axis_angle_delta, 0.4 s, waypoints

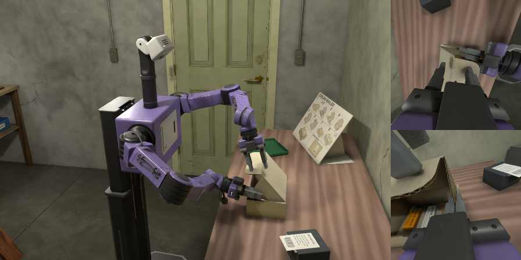R 540 -109 920, 98 2 -21, 2 -100 1, 6. L 528 -75 1031, 31 -17 -94, -95 -2 -31, 49. Base. Camera 670 -1407 1736, -27 89 -38, 96 27 -3

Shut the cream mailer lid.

right position: 0.0 0.1 0.2; gripper: 0.0
left position: 2.1 0.0 -4.2; rotation: -0.56 0.26 -0.78 0.1; gripper: 3.5
base: 0.0 0.0 0.0
